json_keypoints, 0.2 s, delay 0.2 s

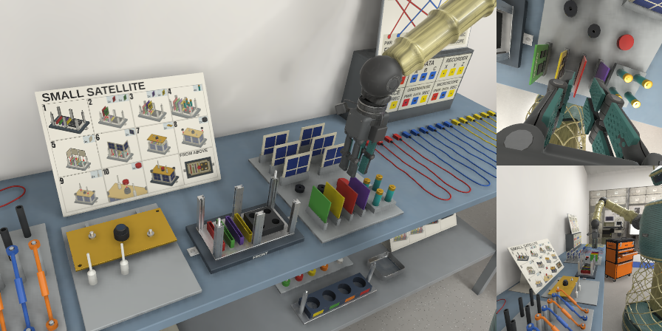R 543 -277 963, 0 1 -100, -45 -90 -1, 24. Camera 333 580 1518, 42 -70 -57, -82 -56 9
{"arm": {"points": [542.2, -277.7, 1082.7, 552.4, -257.2, 962.9, 532.8, -296.8, 962.6]}}

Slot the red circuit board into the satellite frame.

{"arm": {"points": [539.3, -279.3, 1061.4, 550.3, -259.6, 941.5, 530.2, -298.9, 941.3]}}
